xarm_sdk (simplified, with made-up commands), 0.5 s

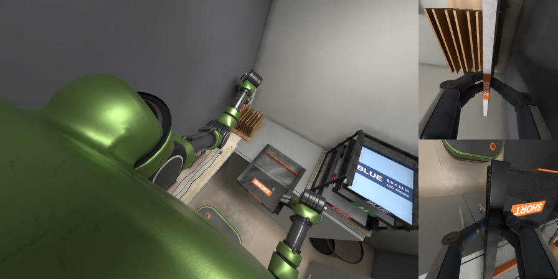R 459 -146 26, 5 41 -91, -13 91 40, 0, tips 0 -5 143, 12 11 143, -12 8 145. L 769 387 218, 37 -8 -93, -3 99 -10, 3, tips 0 9 144, 12 -11 146, -12 -11 146. Base. Camera 86 50 857, 39 38 -84, 70 -72 0
right.set_servo_cartesian([458.8, -146.4, 25.6, 156.4, 5.8, -174.3])
right.set_gripper_position(0)
right.move_thumb(0.0, -5.0, 142.7)
right.move_index(11.5, 11.5, 143.5)
right.move_middle(-11.5, 8.1, 144.7)
left.set_servo_cartesian([768.9, 387.3, 218.0, -173.9, 21.2, -176.3])
left.set_gripper_position(23)
left.move_thumb(0.0, 9.5, 143.7)
left.move_index(11.5, -11.2, 145.7)
left.move_middle(-11.5, -11.0, 146.0)
base.move(0.0, 0.0, 0.0)

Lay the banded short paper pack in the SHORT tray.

right.set_servo_cartesian([458.5, -146.6, 26.3, 156.3, 5.8, -174.3])
right.move_thumb(0.0, 14.1, 132.4)
right.move_index(11.5, -6.6, 133.5)
right.move_middle(-11.5, -10.5, 134.5)
left.set_servo_cartesian([768.6, 387.8, 308.1, -174.1, 21.3, -176.3])
left.set_gripper_position(0)
left.move_thumb(0.0, -17.1, 127.1)
left.move_index(11.5, 10.7, 134.0)
left.move_middle(-11.5, 11.4, 134.6)
